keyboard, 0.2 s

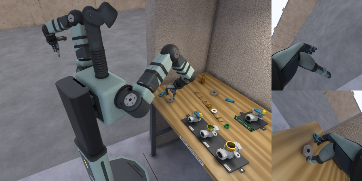R 192 760 976, 1 100 0, -56 1 83, 52, tips 12 7 104, 20 72 105, 5 72 105, -9 34 55. L -601 492 1215, -2 100 2, 41 2 -91, 81, tips 13 10 103, 18 -89 104, 3 -89 105, -11 -90 102. Base. Camera 810, -4 58 81, 100 7 0

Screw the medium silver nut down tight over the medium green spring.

R> a2 f7 w5 q1
